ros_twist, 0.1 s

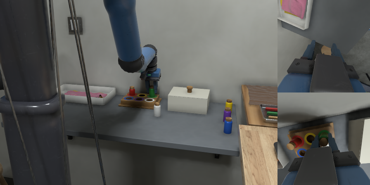R 611 -295 867, 26 -5 -96, -18 -98 0, 31. L 452 272 953, 20 -3 -98, -98 -1 -20, 56. Base. Camera -855 -387 1360, 94 11 -33, 11 -99 -1

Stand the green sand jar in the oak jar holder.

right_twist: {linear: {x: -0.004, y: 0.001, z: -0.027}, angular: {x: 0.00, y: 0.00, z: 0.00}}
right_gripper: {position: 0.021}
left_twist: {linear: {x: 0.000, y: 0.000, z: 0.000}, angular: {x: 0.00, y: 0.00, z: 0.00}}
left_gripper: {position: 0.056}
cmd_vel: {linear: {x: 0.000, y: 0.000}, angular: {z: 0.00}}
